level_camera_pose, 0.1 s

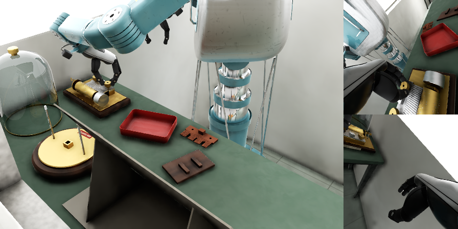R -66 522 1275, 0 100 0, -98 0 22, 55, tips 15 12 124, 21 82 126, 4 82 125. L -223 547 984, 0 100 1, -97 0 -22, 15, tips 13 -30 124, 24 -62 125, 6 -60 124. Base. Camera 617, -1 57 82, 100 1 0
R483631569500600500402500522055t500500500i500500500m500500500 L444637496500600501403500478015t500500500i500500500m500500500 B500500500

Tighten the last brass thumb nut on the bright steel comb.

R484631569500600500402500522055t500499500i500501500 L444637496500600500403500523000t503482495i499508498m501508497
